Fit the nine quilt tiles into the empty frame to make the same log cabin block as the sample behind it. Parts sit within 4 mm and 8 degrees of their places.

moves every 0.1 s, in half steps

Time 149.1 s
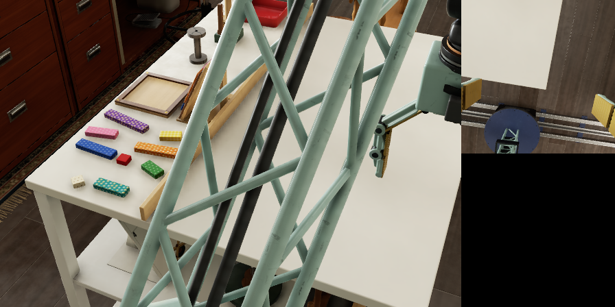C539 R579664428500600500592500460176e542480376

hold
B500502500
B500506500
B500513501
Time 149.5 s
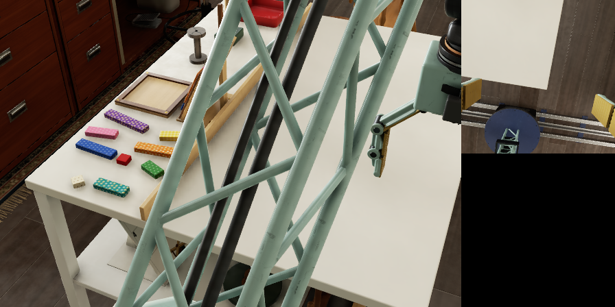C539 R578664428500600500592500460176e541480376

B501520502
B501527502
B501533502
B501539502
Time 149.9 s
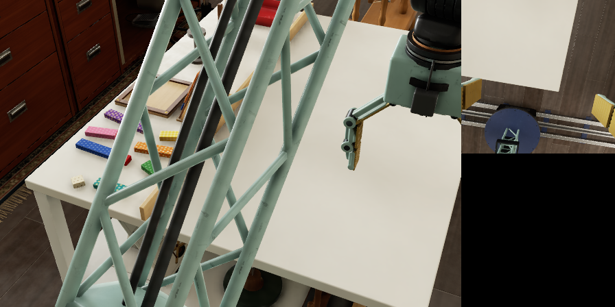C539 R566664434500600500592500461176e531480381

B501544503
B502549504
B502554504
B502559504
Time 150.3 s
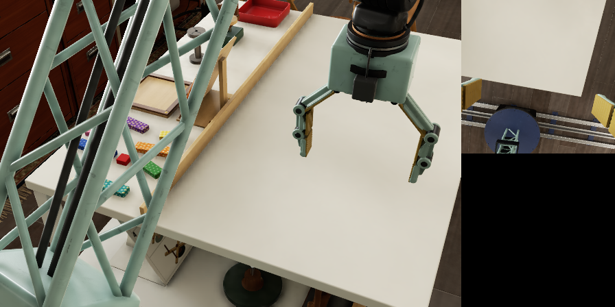C539 R545664444500600500592500462176e512480390

B503563504
B503566505
B503568505
B504570505
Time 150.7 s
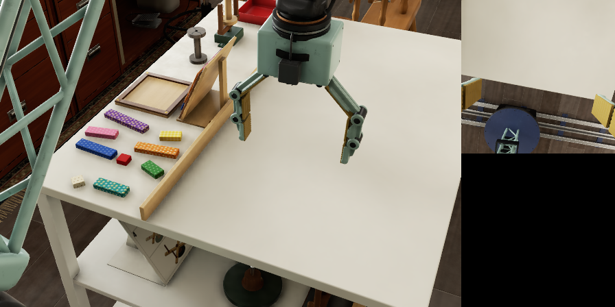C539 R518664457500600500593500463176e486480402

B504571505
B504572505
B504572505
B505571505
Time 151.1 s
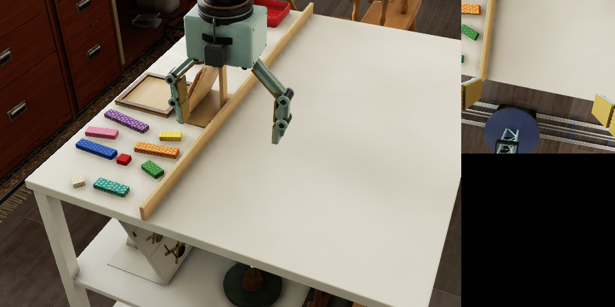C539 R489664471500600500594500465176e458480415

B505570505
B505568504
B505566504
B505562504
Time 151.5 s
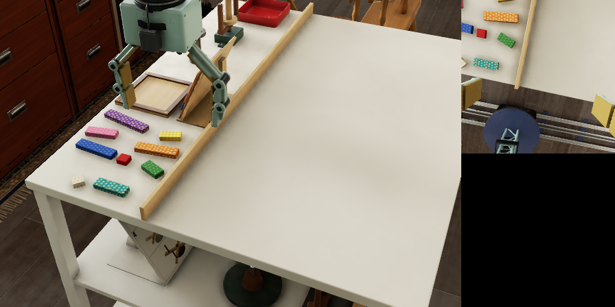C539 R462664484500600500594500466176e430480428

B505559505
B505555504
B504550504
B504545503
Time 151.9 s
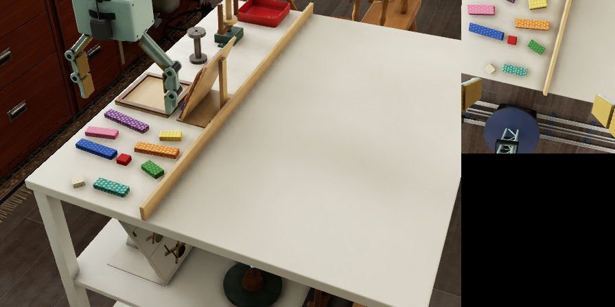C539 R439664494500600500594500467176e408480439

B504540503
B503534502
B503527502
B502521501
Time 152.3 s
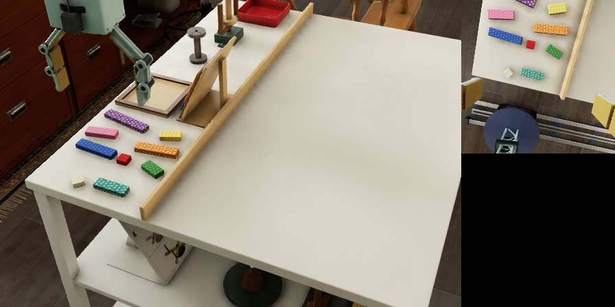C539 R426664501500600500595500467176e394480445

B501515501
B501508501
hold
hold
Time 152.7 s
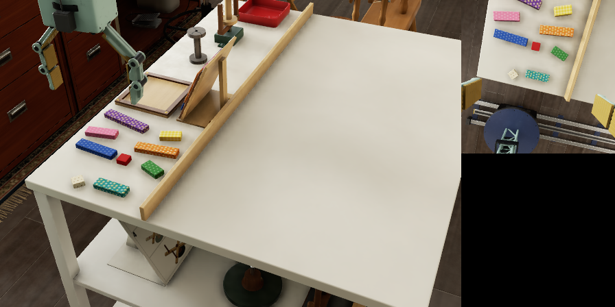C539 R423664502500600500595500468176e390480447

hold
hold
hold
hold
